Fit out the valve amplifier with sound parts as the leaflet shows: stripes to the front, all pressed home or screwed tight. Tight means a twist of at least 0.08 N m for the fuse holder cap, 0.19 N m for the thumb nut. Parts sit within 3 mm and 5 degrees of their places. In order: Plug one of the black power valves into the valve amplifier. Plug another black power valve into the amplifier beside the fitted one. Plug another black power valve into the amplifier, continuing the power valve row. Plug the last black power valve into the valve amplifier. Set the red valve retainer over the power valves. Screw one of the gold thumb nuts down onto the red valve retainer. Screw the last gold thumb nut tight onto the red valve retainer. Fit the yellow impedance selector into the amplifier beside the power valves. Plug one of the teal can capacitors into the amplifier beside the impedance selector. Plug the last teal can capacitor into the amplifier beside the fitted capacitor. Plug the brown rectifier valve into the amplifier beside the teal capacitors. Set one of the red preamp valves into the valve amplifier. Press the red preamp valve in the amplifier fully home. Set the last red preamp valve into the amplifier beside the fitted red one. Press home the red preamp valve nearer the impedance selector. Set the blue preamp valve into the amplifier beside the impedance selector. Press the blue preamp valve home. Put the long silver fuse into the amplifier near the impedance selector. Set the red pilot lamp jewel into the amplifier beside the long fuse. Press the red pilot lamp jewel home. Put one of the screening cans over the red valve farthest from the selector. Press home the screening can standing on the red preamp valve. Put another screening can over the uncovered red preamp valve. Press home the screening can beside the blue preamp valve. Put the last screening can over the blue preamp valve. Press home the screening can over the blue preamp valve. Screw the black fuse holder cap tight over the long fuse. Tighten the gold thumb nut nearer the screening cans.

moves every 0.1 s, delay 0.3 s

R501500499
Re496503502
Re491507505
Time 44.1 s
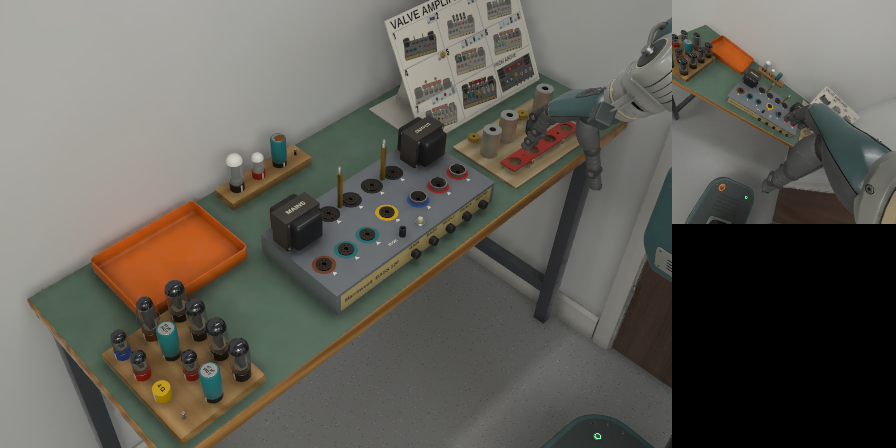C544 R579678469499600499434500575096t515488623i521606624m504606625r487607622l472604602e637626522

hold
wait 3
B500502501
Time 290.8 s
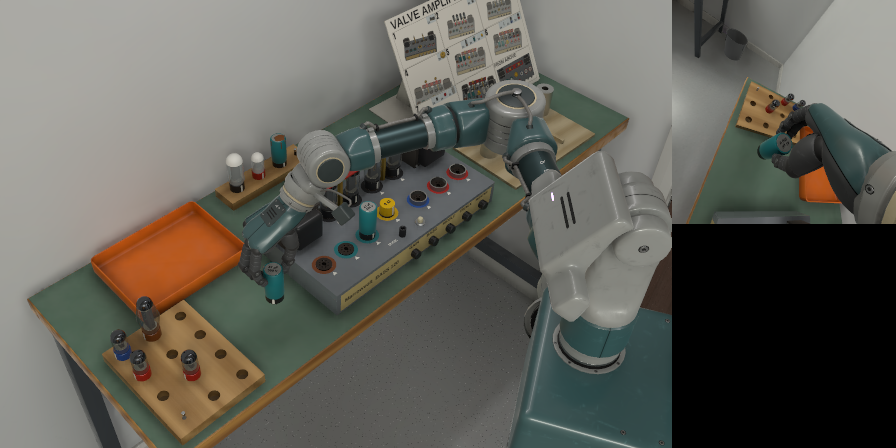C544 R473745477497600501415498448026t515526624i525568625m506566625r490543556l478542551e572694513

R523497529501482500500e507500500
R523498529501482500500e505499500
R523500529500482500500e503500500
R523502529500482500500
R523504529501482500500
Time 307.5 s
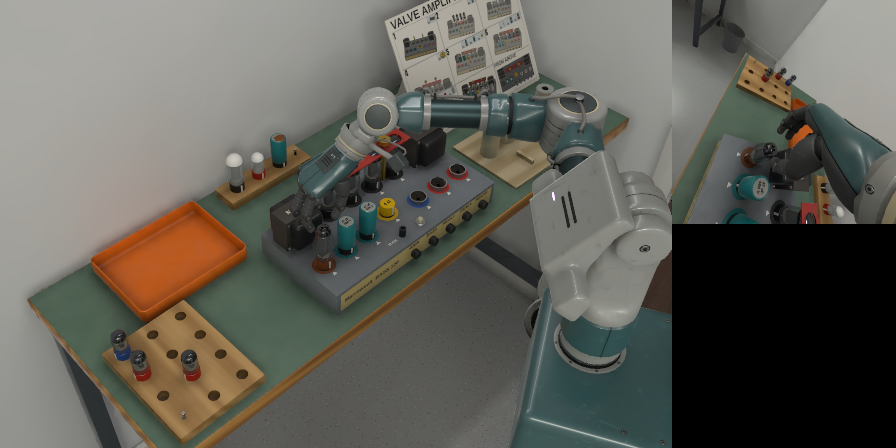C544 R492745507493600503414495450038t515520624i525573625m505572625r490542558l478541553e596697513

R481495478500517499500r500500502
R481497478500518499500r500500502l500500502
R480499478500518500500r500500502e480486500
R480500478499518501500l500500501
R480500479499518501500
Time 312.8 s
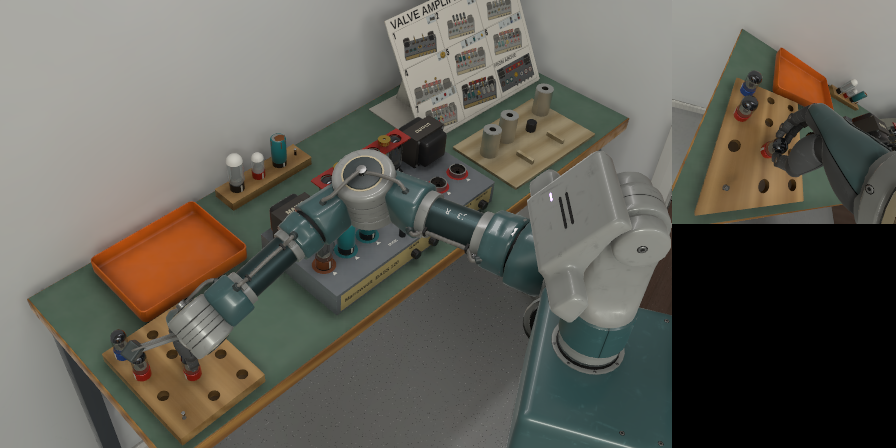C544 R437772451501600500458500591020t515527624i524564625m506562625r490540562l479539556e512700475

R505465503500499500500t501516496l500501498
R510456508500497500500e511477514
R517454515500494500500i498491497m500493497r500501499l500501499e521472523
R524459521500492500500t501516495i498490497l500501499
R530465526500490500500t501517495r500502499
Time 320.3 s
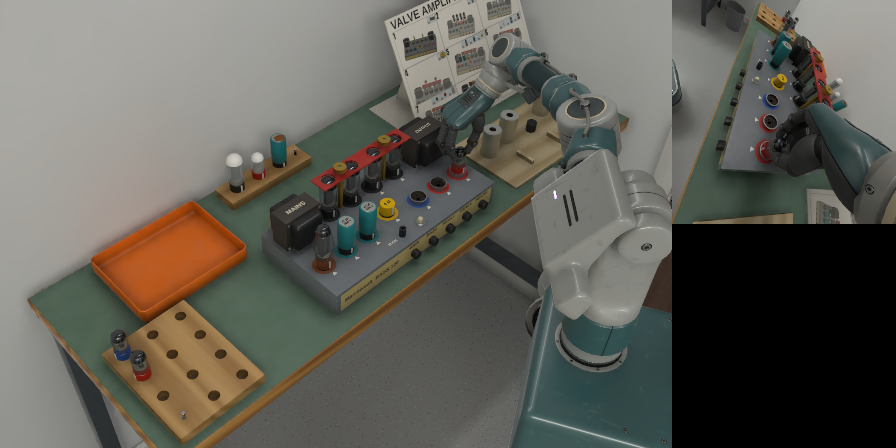C544 R563762575500600499409499458020t515529624i523564625m505562625r490543556l478542551e602699512

R501503497
R500504497
R501505496
hold
hold
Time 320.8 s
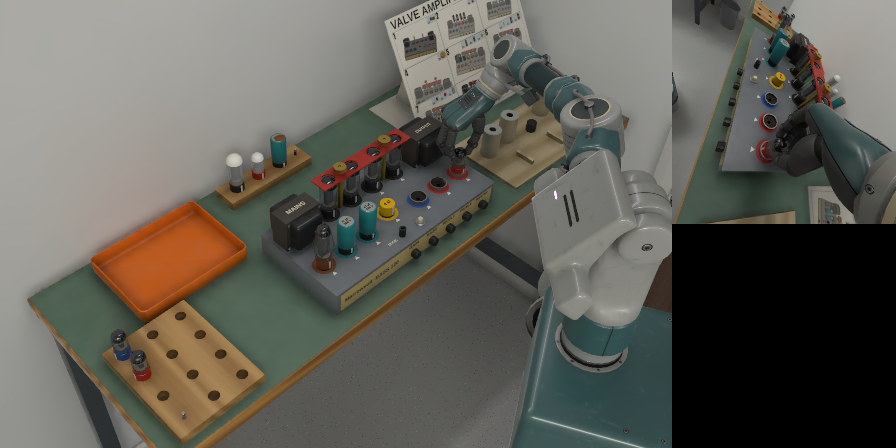C544 R563762575499600499408499462020t515529624i523564625m505562625r490543556l478542551e604700511

hold
Rt501509498i499494498m500497499
R501503497t500500501i500499500m500499500
Rt500499500i500501500m500501500
Rt500499500i500502500m500502500
Rt500499499i500503500m500503500
R500496496t500498500i500503500m500503500
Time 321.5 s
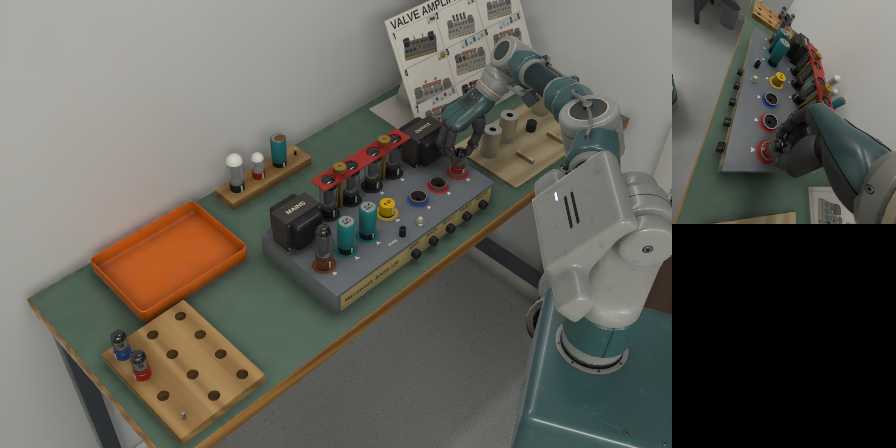C544 R563763575499600499408499462021t514527624i523564625m505562625r490543556l478542551e603700511

R500489497t500495500i500506500m500508500r500499504l500499503
R500482497t501496500
R501479496t501497500m501505500r500498507l501498506
R501481496r500500504
R501488497r500501503l500500503
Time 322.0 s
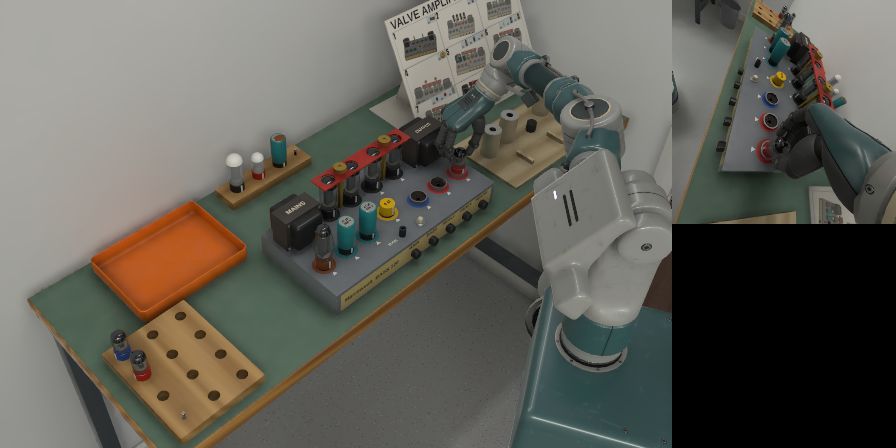C544 R563763575500600499408499461027t514525624i524567625m505566625r490543556l478542551e604700511

R500495497r500500502l500500502
Rl500500502
hold
Rr500499501
Rr500499501
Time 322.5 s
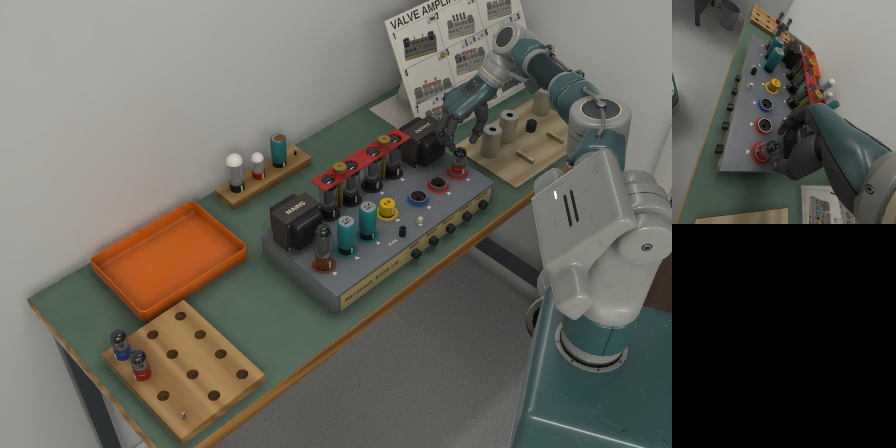C544 R563755575500600499408499462036t515521624i524572625m506572625r490542563l478540557e606699511

R506500501501500500500
R515501508502500500500r500500501
R516502510502500500500r500500501
R508504504
R502505498501500500500
R501506496
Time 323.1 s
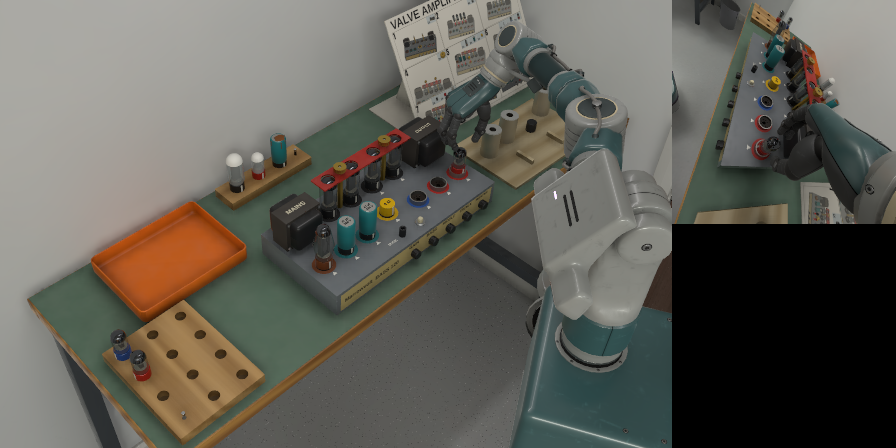C544 R566755577499600500408499462036t515521624i524572625m506572625r490540565l478540559e604699511

R502509496t500500501
R502511497
R502514498i501504502
R502516498i501505502
R504516499i501507503
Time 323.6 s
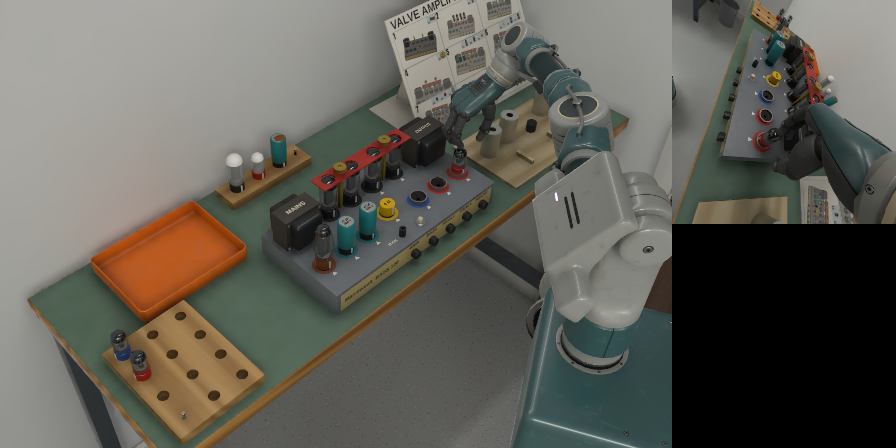C544 R567757579498600501408499462035t515521624i523570624m506572625r490540566l478540559e599699512

R505516499i502509504
Ri502511504
Ri503512504
Ri503513504
R505513500i503514504
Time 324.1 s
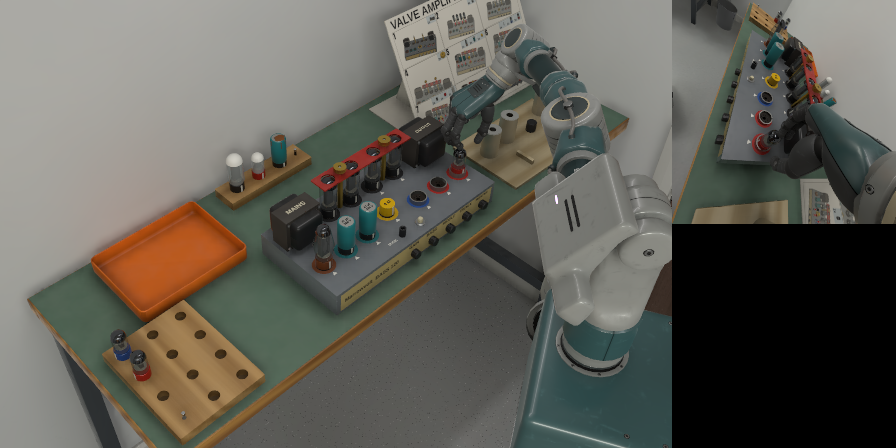C544 R566757578496600500408496462033t515521625i522566623m506572625r490540566l478540559e597700513

R504508500i504515504
R503503499i504515504
R502499498i504514503
R501496497
R499493496i500501499
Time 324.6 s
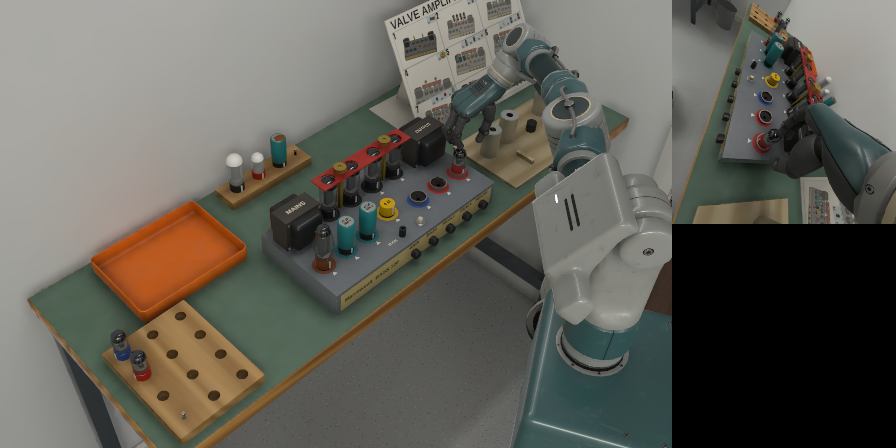C544 R567757579496600500407497462035t515521625i523569625m506572625r490540566l478540559e597699513

R500493495i498493498
Ri497490498
R500498496
Ri499496499
hold
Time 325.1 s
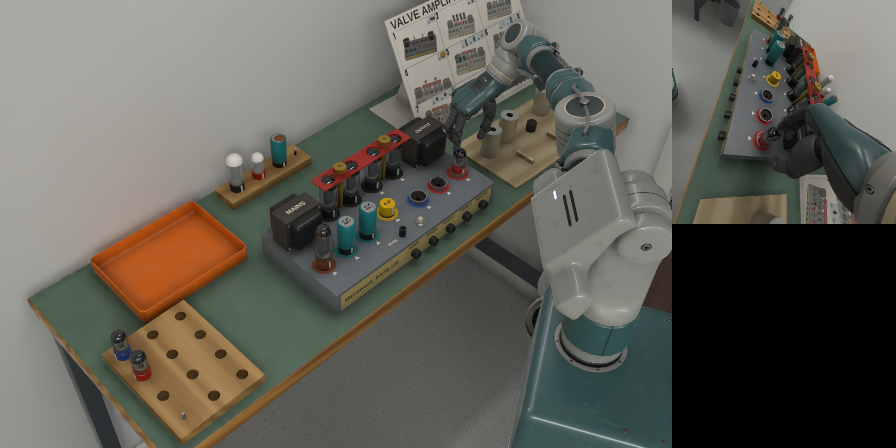C544 R568756580499600501408500462041t515521625i526582627m506572625r490540566l478540559e601699512

hold
R501495496t500498500i500502500m500503501
R501493496t500497499i500503500m500504500
Rt500497500i500503500m500503500
R500497495t500498500
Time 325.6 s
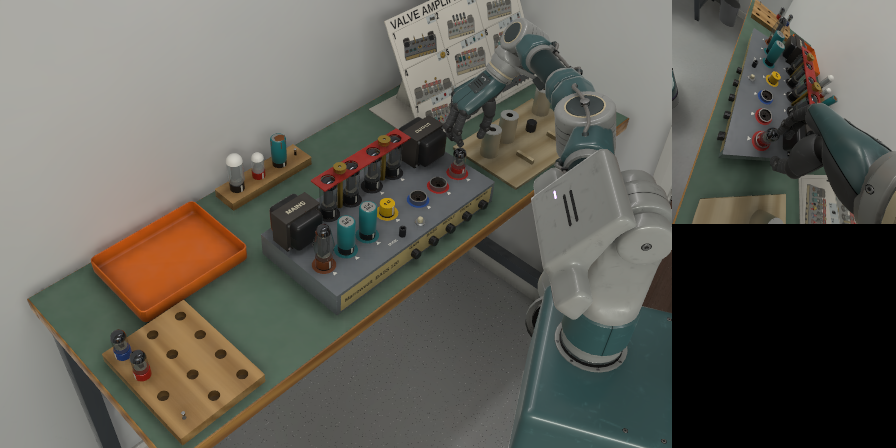C544 R567755580499600501408500462036t515521625i524572625m506572625r490540566l478540559e601699512

hold
hold
R496500492
R490502487
R489502485
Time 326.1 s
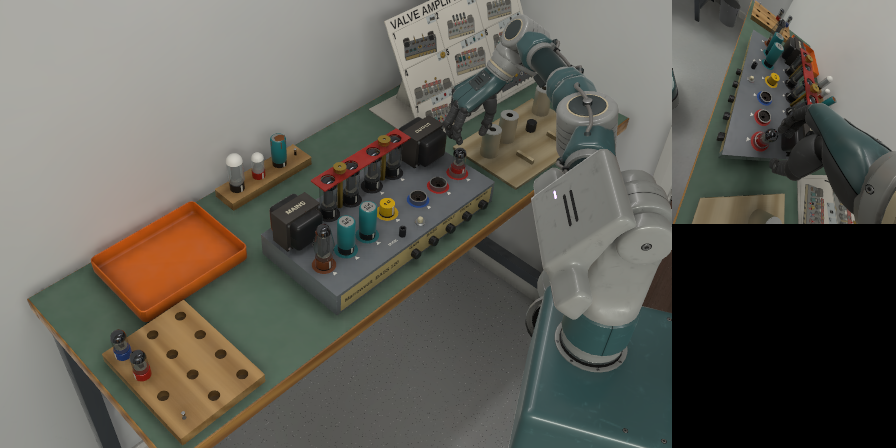C544 R568753580499600501408500462043t515518625i524575625m506576625r490540566l478540559e601698512

R490502487
R493501491
hold
hold
hold
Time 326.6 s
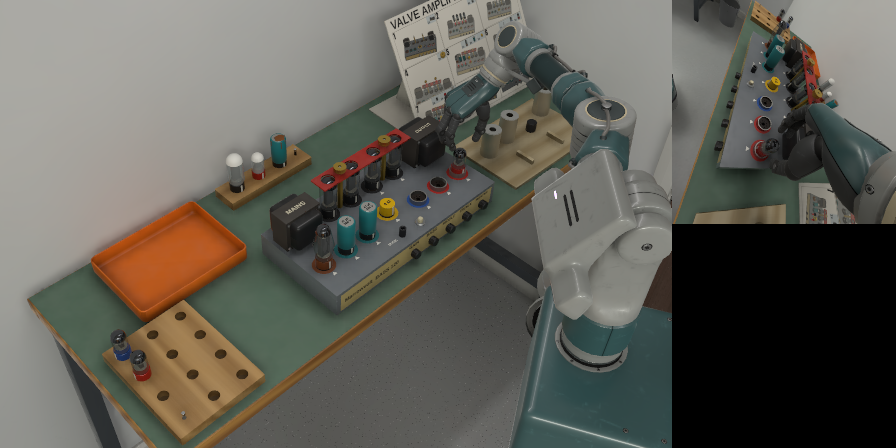C544 R563755575499600502408500462043t515518625i524576625m506576625r490540566l478540559e608700510

hold
hold
R501499498
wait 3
R500499497
hold
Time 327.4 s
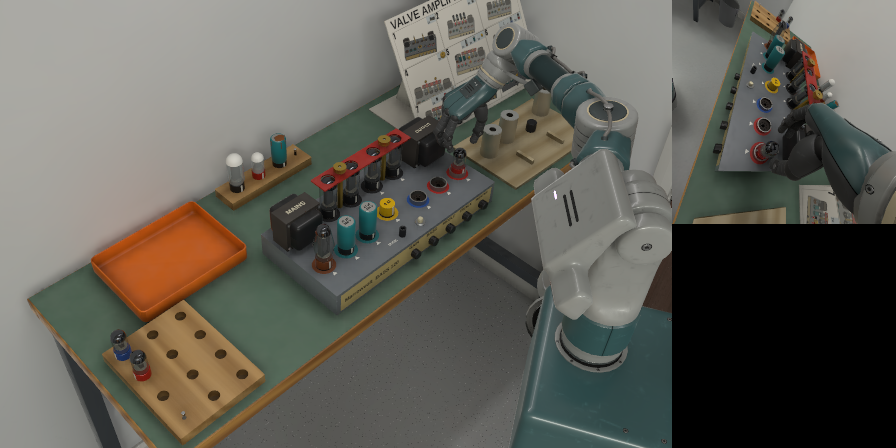C544 R563755575499600501408500462043t515518625i524576625m506576625r490540566l478540559e608700510

hold
Rt500505500i500495500m500496500
Rt500507499i500497500m500498500r500500499
Rt500503500r499500500
Rt500504500i500498500m500499500r499500500
R501502498499500503500t501510498i499495499m500495499r500500498l501500499
R502508498496500510500t500501500i500499500m500499500r501500500l501499500
R503511499496500511500t500497500m500499500
R502510499r500500501l500500501
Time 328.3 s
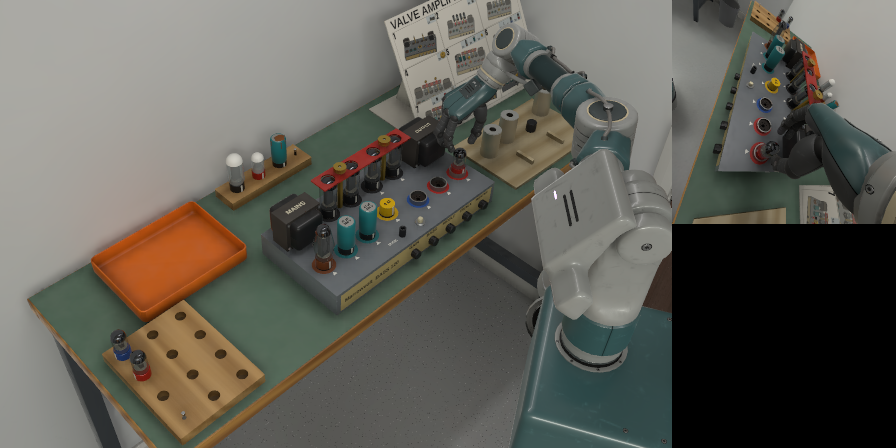C544 R562755575499600501408500462035t515523624i524572625m506573625r489540566l478540559e608700510

R500509497500500502500
R500509495
R501510495
R501510496
R500507496
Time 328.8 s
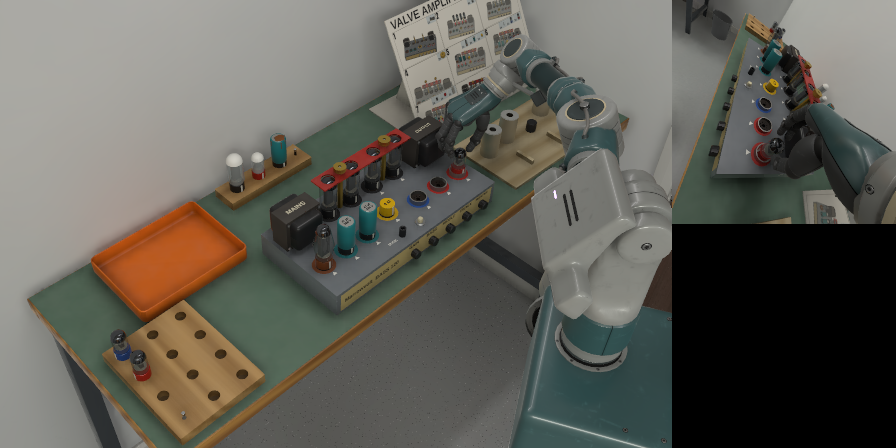C544 R562761576488599497409487462033t515523624i524571625m506571625r490540566l479539559e603700511

hold
hold
R501498496500501500500
hold
hold
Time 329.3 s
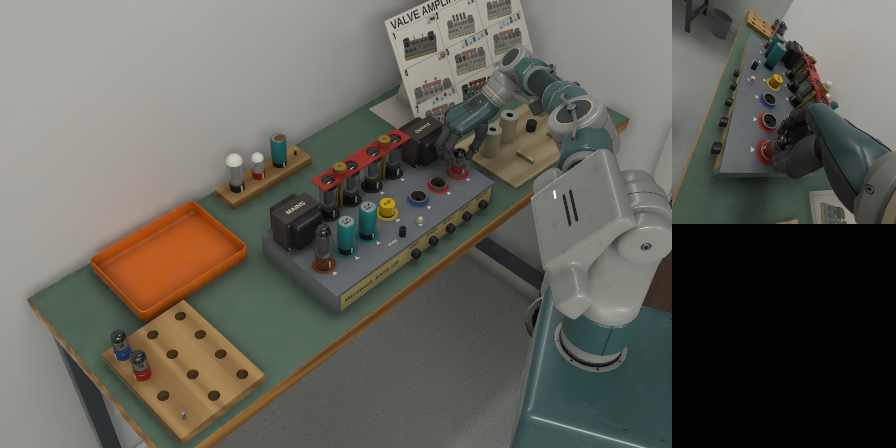C544 R562765576487599497409487462033t515523624i524571625m506571625r490540566l479539559e601701512

hold
hold
R500497494
hold
hold
hold
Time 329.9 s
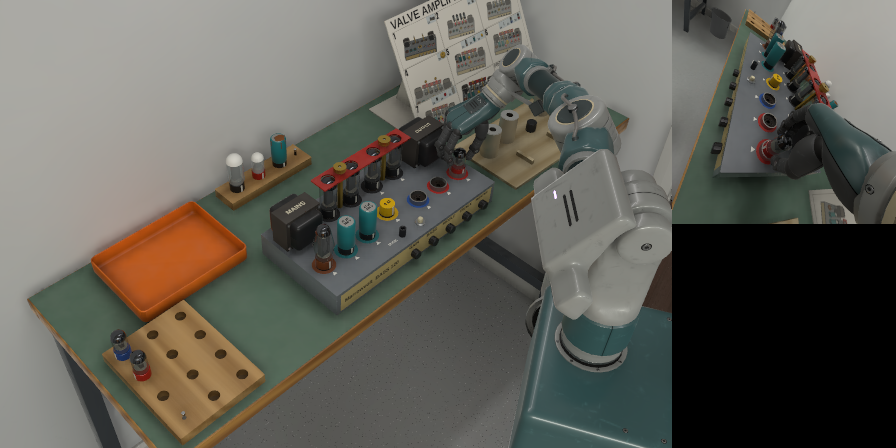C544 R563765576488599497408487462033t515523624i524571625m506571625r490540566l479539559e601701512

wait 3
Rt500505500i500495500m500496500
hold
Rt500505500i500495500m500496500
Rt500499500i500495500m500496500
Ri500495500m500496500
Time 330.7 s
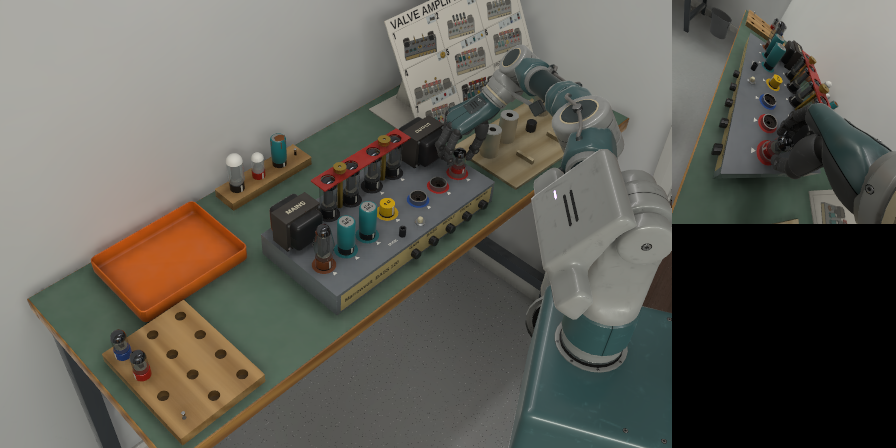C544 R563765575487599497408487462029t515525624i524569625m506569625r490540566l479539559e602701512

Ri500499500m500496500
R500498496m500496500
Rm500496500
Rm500495500
Rt501513497i499493498m500495498r500500499l500500499
Rt502523493i498488496m499491495r500500497l500500497
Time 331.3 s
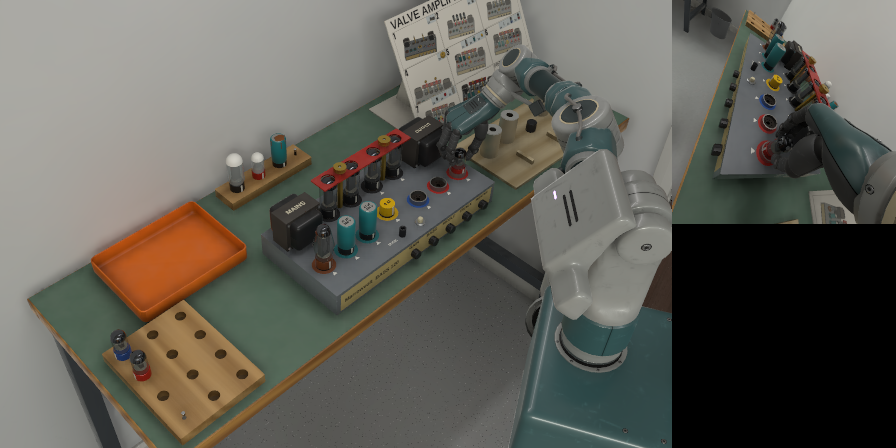C544 R562765575487599497408487462024t515525624i524564626m506563625r490540566l479539559e602701512

Rt501518495i499491497m499493496l501500497
Rt502520494i499490497m499491496r500500497
Rt503524492i498488496m500489495r500500497l501501498
Rt503525492i498487496l500500498
Rt503526491i498486495m500487494r500500497l500500498
Rr500500497l500500498
R501496496l500501498
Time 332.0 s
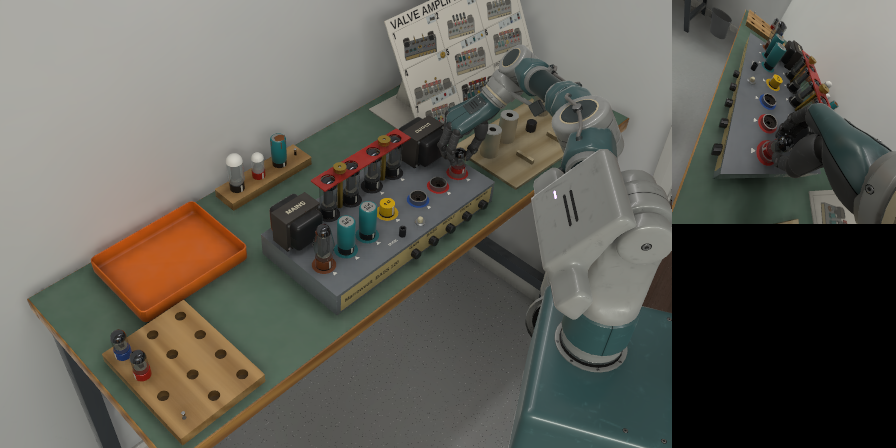C544 R562765575488599497408487462019t515528624i524563625m506561625r490540561l479540555e602701512

R501493495
R501490495t503528490i497485495r500501498l500501498
R501487495t503532487i496483494m498485492
R500485495t504535485i496481493m498483491
R500483495t504537483r500501499l500501499
R500487495i496480492
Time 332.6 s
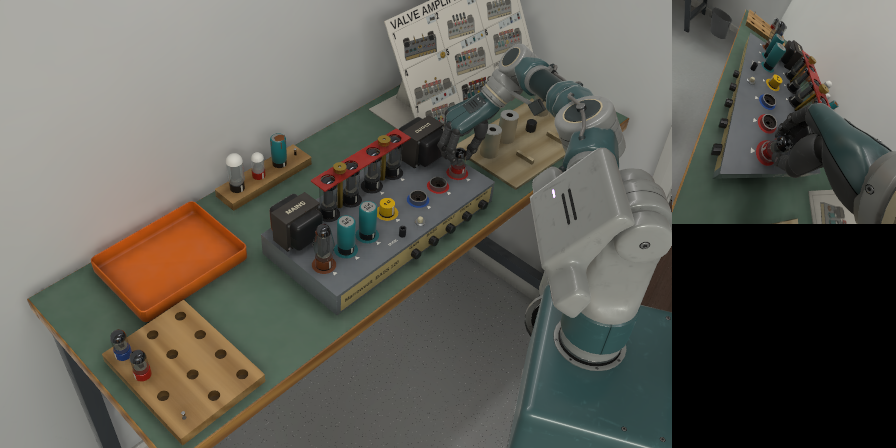C544 R562765575488599497408488462019t515528624i525562625m507561625r490540558l478541552e604700511

R500492497t504532486i496481493m501486493r499501499
R501494497t503524491i497485494m502490495r499501499
Rr499502499
R501498496
Ri496485495r500501500
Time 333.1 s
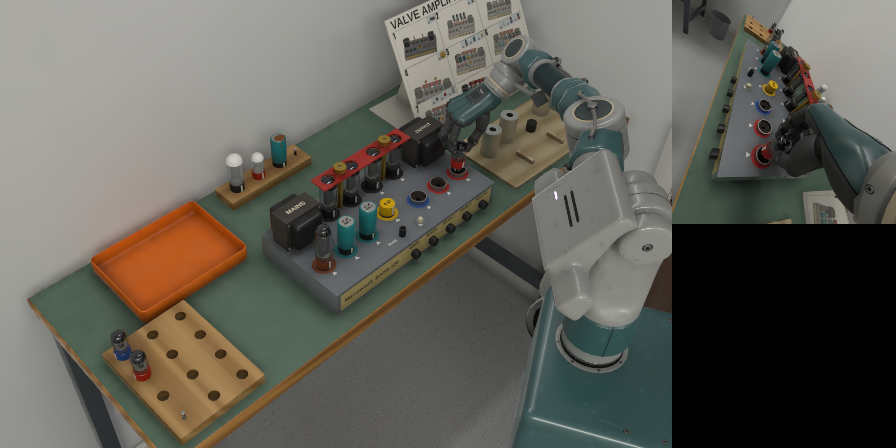C544 R562759575487599497408487462017t515530624i525563626m504559624r490542556l478542551e605700511

hold
hold
hold
R500499497
hold
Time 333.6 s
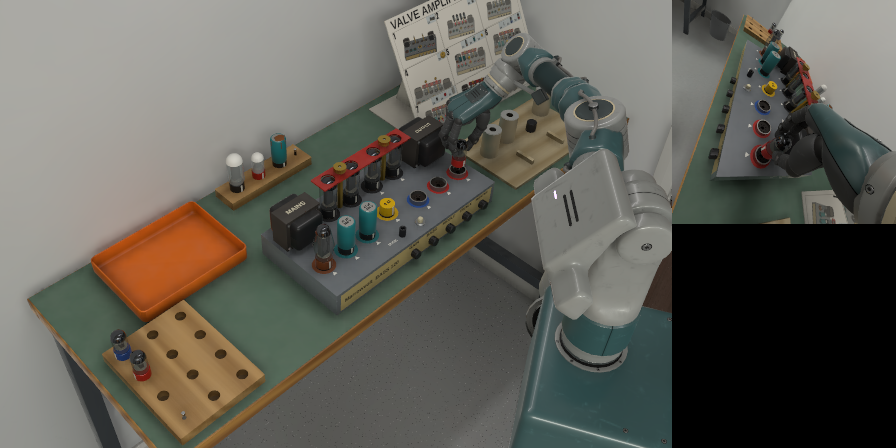C544 R563758575487599497408487462018t515529624i525564626m506560625r490543556l478542551e606700511

hold
hold
R501498496t502523493m500490496
Rt501519494i496486496m500491497
Rt501518495i497488496m500492497
Rt501517495i497489496m500493497
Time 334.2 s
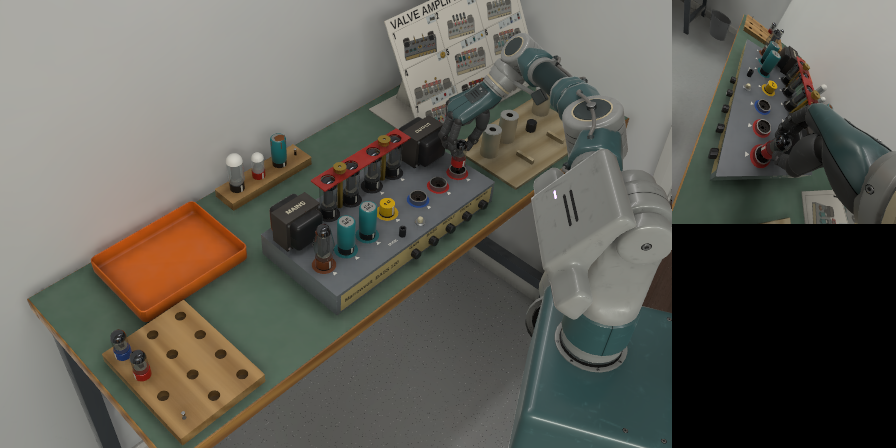C544 R562759575487599497408487462018t516529624i525564626m506560625r490543556l478542551e605700511

Rt501516495m500494497
Rt501515496i497491497
R500499496500499500500t501514496i498491497m500495498
R501499497500497499500
R500499498499495499500
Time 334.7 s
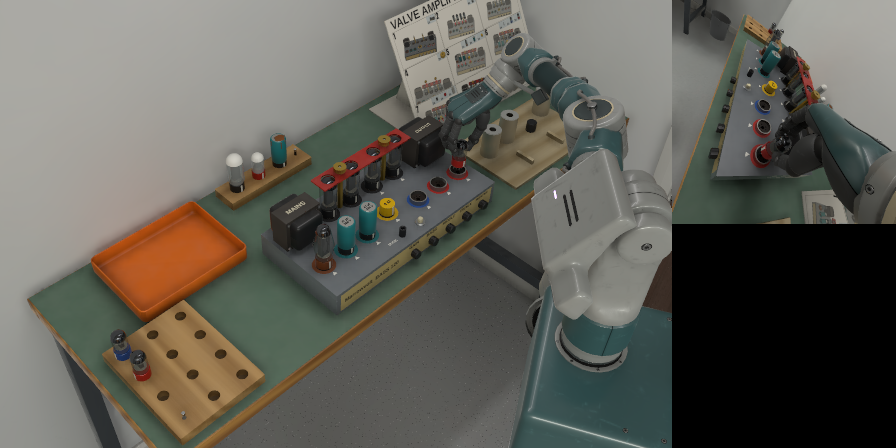C544 R563759575487599497408487462019t515528624i525563625m506560625r490543556l478542551e605700511

R499499498499493499500t501513496
R499500496499493499500
R499502495
R500503494500499499500
R502503494e494510500
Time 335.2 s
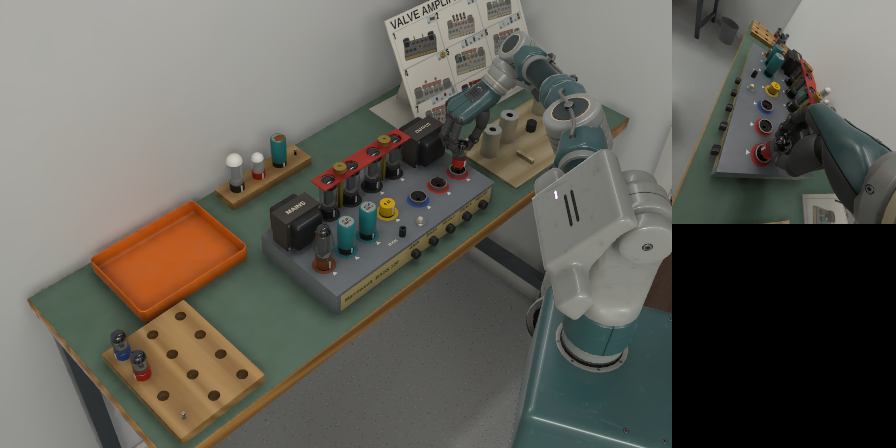C544 R563759576489599495411488456019t515528624i525563625m505560625r490543556l478542551e596700513

R501503494e492512501
R500504494e492511500
R500504494e493509500
R501504494e499506500
R500503494e504501500
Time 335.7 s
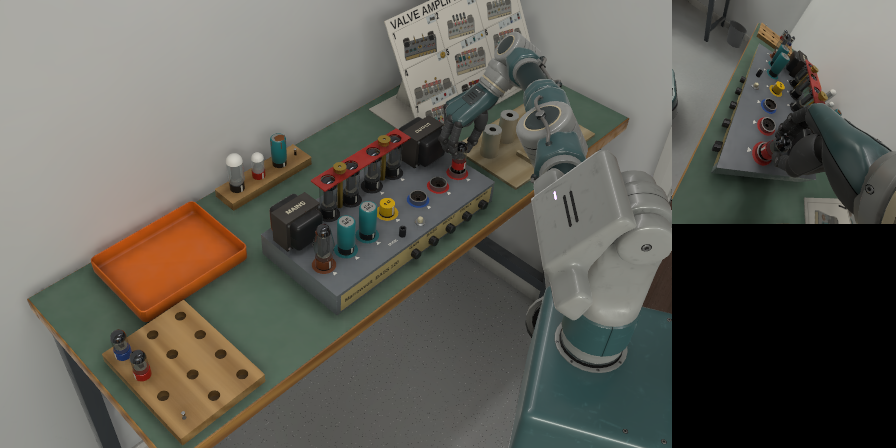C544 R563761576490599494412488453019t515528624i525563625m505560625r490543556l478542551e588705513

Re504499500
hold
R500498494
hold
hold
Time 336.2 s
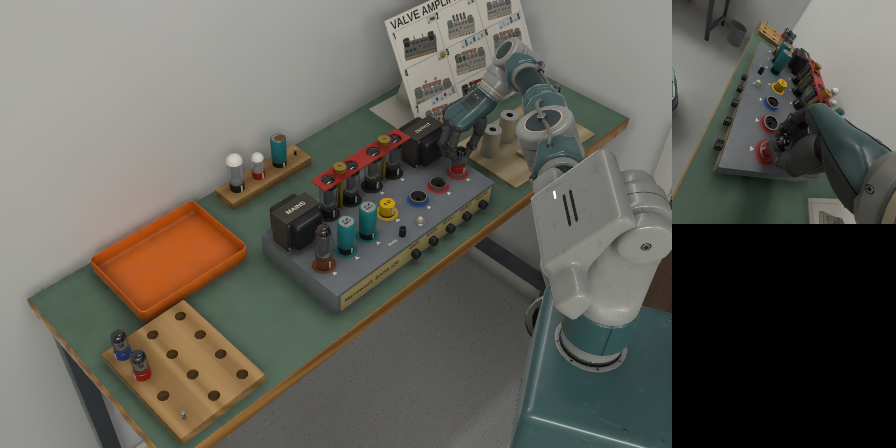C544 R563764576490599494412489453019t515528624i525563625m505560625r490543556l478542551e588707513

R500498496500501501500
R500499496
R500501495500501500500
R501502495
R501503495
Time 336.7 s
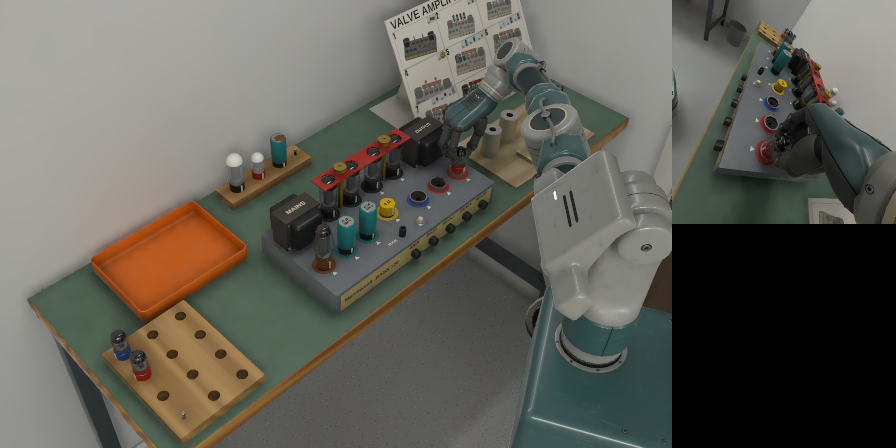C544 R563764576490599494412488453019t515528624i525563625m505560625r490543556l478542551e589706513

R500505495t501515496
R500505495t501516496i497489497m501494498
Rt501518494i497488496m501493497
hold
Rt501518495
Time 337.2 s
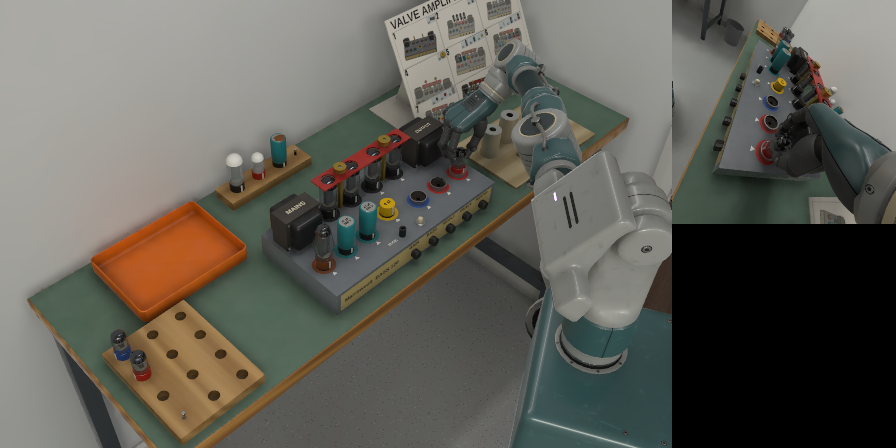C544 R563764576489599494412488455018t515528624i525563625m505560625r490543556l478542551e587709513

Rt501514497i498491498m500494498
Rt500505499i499497499m500498499
R500503496t500499500i500501500m500501500e504498500
Rt500499500i500501500m500501500e505498500
Rt500498500i500502500m500502500
R500499495t500498500i500502500m500502500
R500495495t500494500i500507500m500508500r500499501l500499501
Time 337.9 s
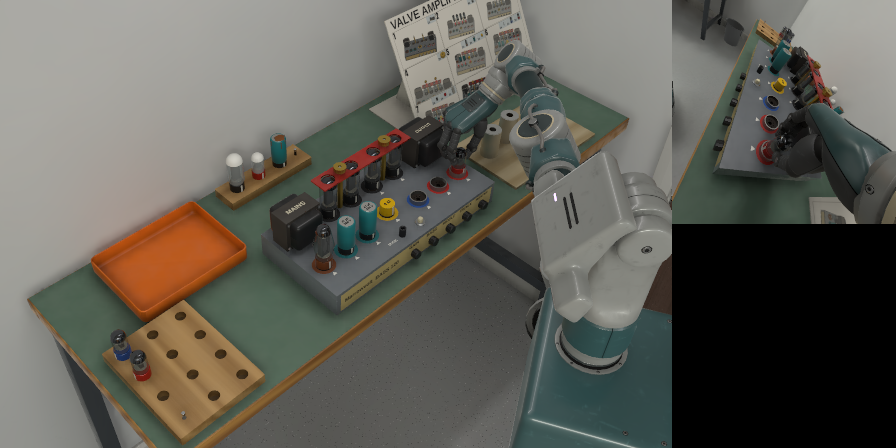C544 R562765576489599494412488455020t515528624i525565625m506561624r490543556l478542551e587709513

R500487494i499506500m500509501r500499502e511492499
R500479494t500497501i499504500r500498506l501498505
R502473495r500499504l501499503
R501475495r500497504l501499506
R500484495r500498504
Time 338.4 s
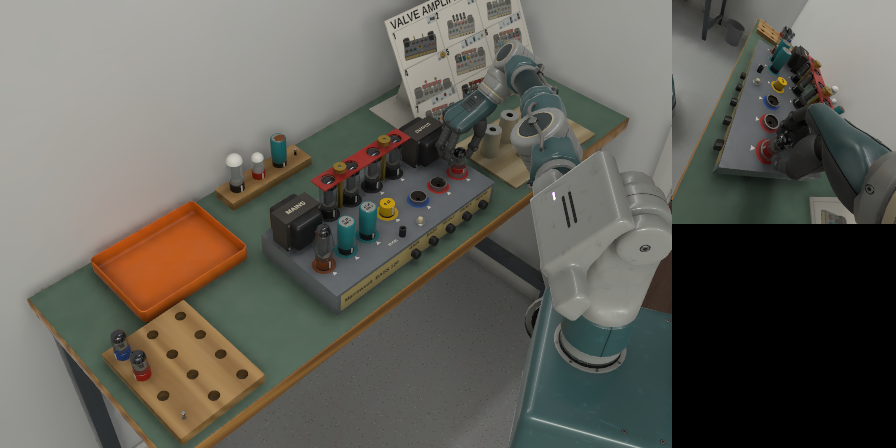C544 R562764576490599494412488454033t515522624i525571626m506569625r490542557l478541551e589707513

Rl500499504
R500499496l500500502
Rr500501501
Rr500501501l501500501
Rr500501501
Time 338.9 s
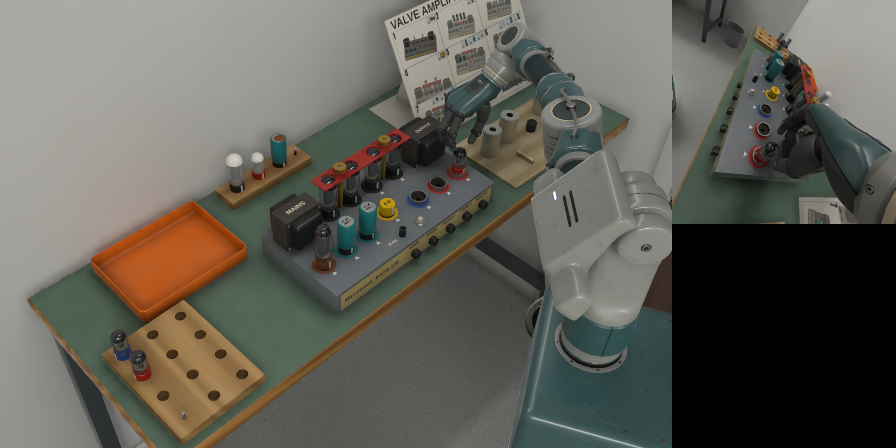C544 R563755575490599494412488455035t515522625i524572626m506572625r490539563l479540558e596701513

hold
R505499499503500497500r500500501
R512500506507500492500
R514501507507500491500
R507503502
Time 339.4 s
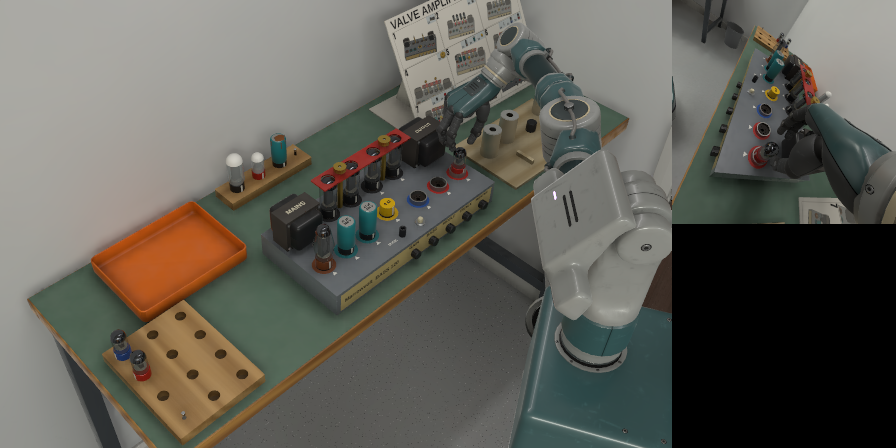C544 R563755576490599494412489454035t515522625i524572626m506572625r490540566l479539560e596701513

R502505497
R501506496
R501507496
R501508497501500499500i499497500
R502510497
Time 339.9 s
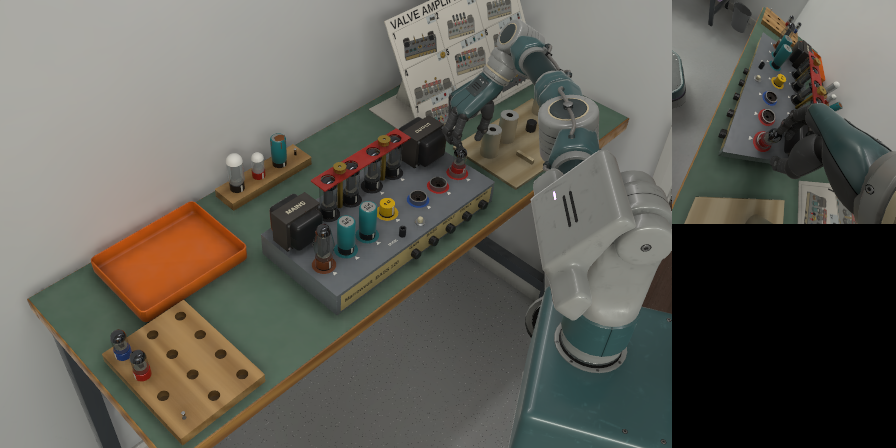C544 R567756579499600501411500454036t515522625i524573626m506572625r490540566l479539560e595701513

R503510498i499495500
R503510499i500495500
Ri500494500
R504509500i500492500
Ri500492500
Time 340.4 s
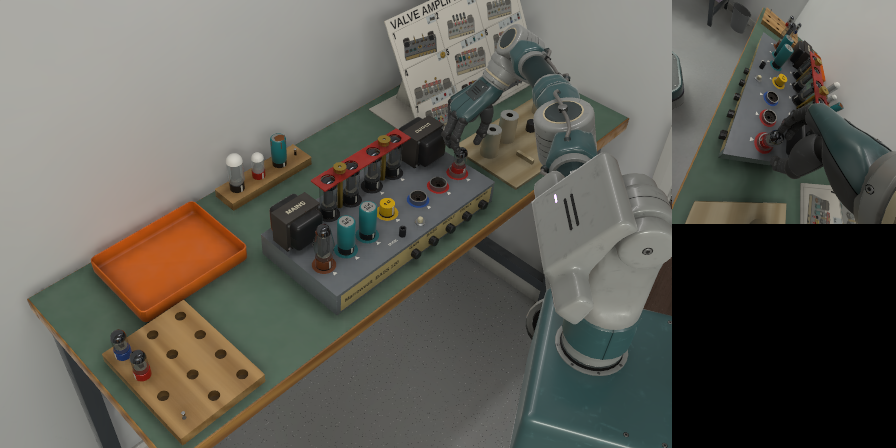C544 R566758578497600501411498454037t515522625i523575625m506572625r490540566l479539560e593702513

hold
R505505500t500496500i500495500m500504500
R505500501
R505495500
R504491499
R501484496501501499500
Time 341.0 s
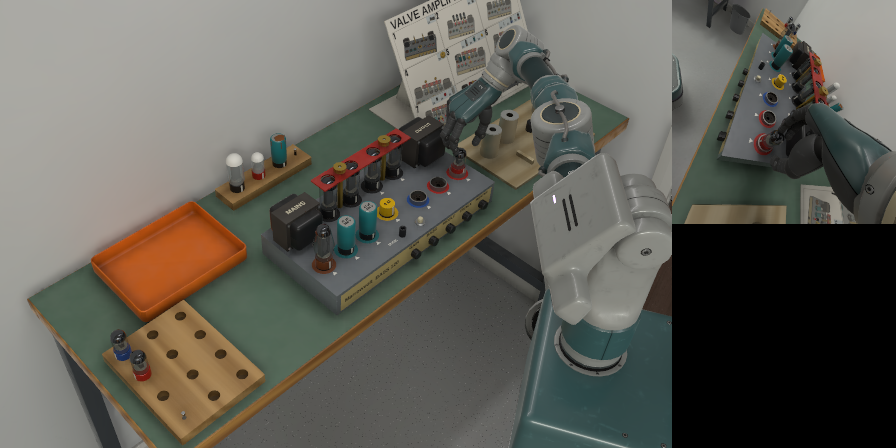C544 R566759578497600501411498454038t515521625i523575625m506573625r490540566l479539560e593703513

R494478490501502499500i500494499
R485476483501505499500i500502500
R477478477500508500500i500504500
R470482473500510500500i500505500
R464485468500511500500
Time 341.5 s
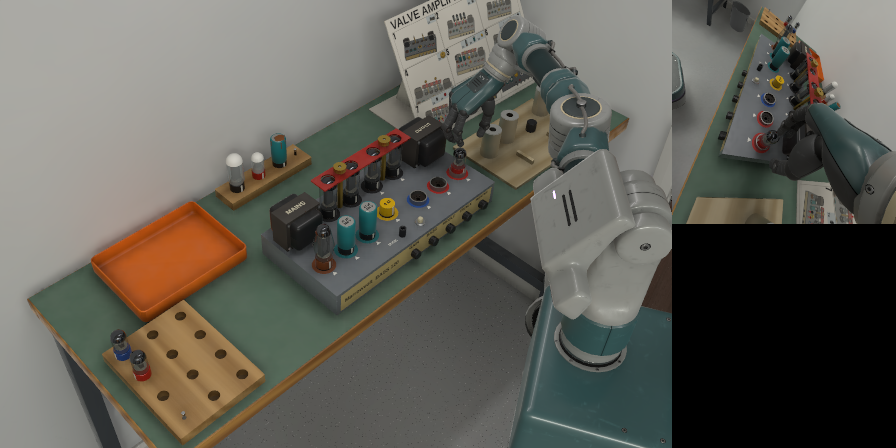C544 R567754579499600501411500455040t515518625i523571625m506576625r490540566l479539560e601699512

R460487465500513501500
R459490463500514501500
R459493463499514501500
R458494463499513501500
R458495464500513500500
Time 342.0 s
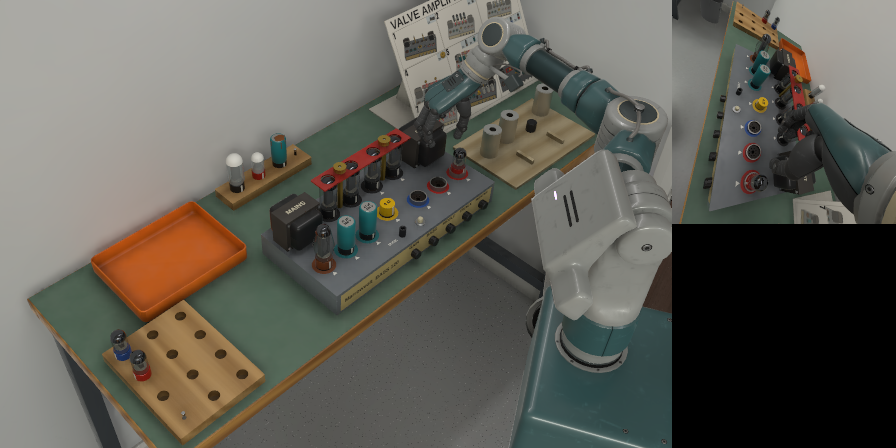C544 R550743564500600503404501474043t515518625i524576625m506576625r490540566l479539560e618697506

R458497464500514500500
R458497464500515501500
R458498464500514501500
R459499464500514500500
R459499464500514500500
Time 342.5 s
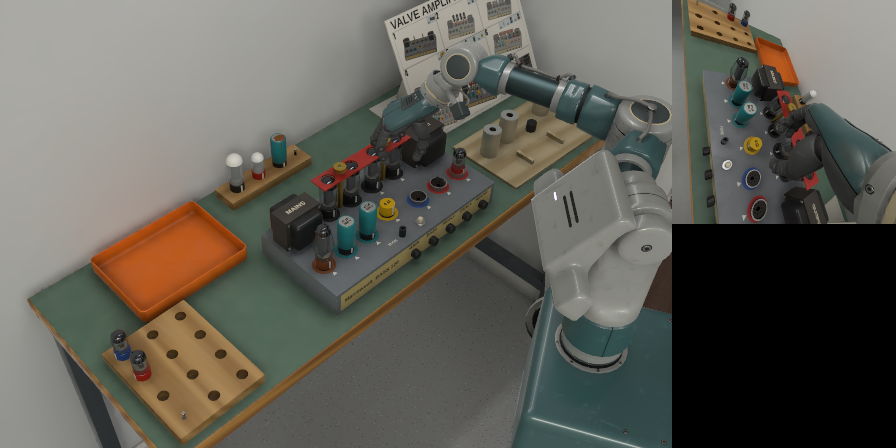C544 R527741545501600502400501499043t515518625i524576625m506576625r490540566l479539560e621695505

R458499464500514500500
R459500464500515500500
R459501464500515501500
R459501464500514501500
R459501465500514500500e450508508
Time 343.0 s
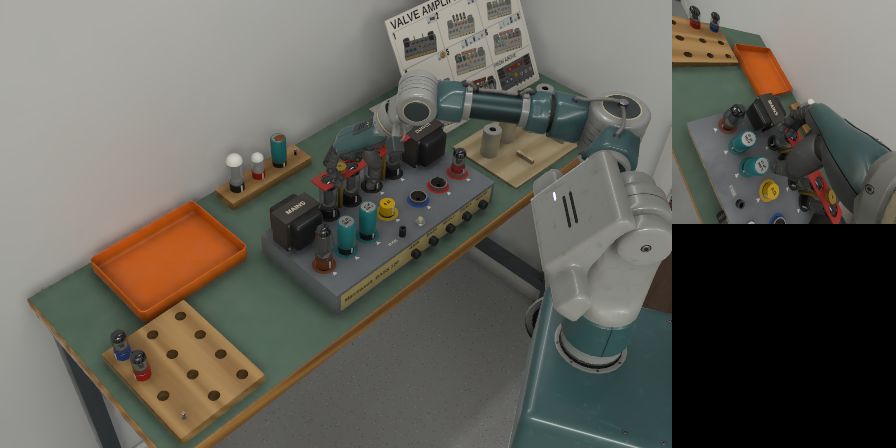C544 R507740527501600503402500522043t515518625i524576625m506576625r490540566l479539560e609697510

R458502465500514500500e445507504
R458503464500514500500e442507500
R459505464500514500500e442507496
R460504465501514500500
R460504465501514501500
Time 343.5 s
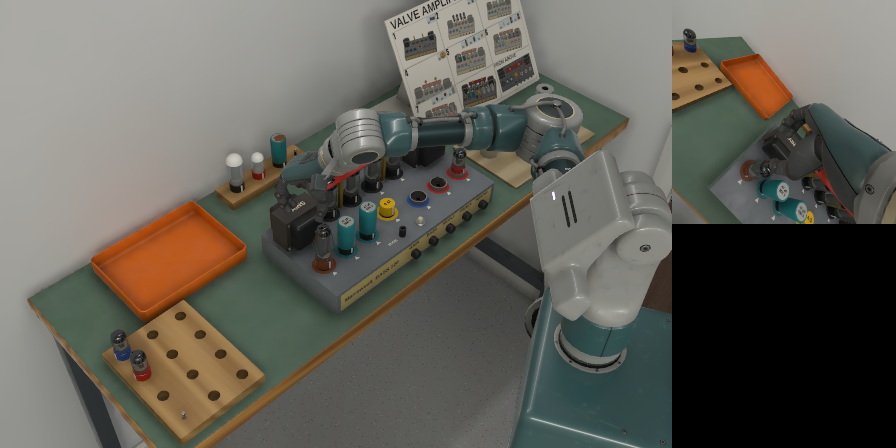C544 R484741508501600502412500547043t515518625i524576625m506576625r490540566l479539560e583701514

R459505464500514501500
R459506464500514500500
R459507465501514500500e443503471
R460508465501514500500e445502466
R460508465501513500500e449504462
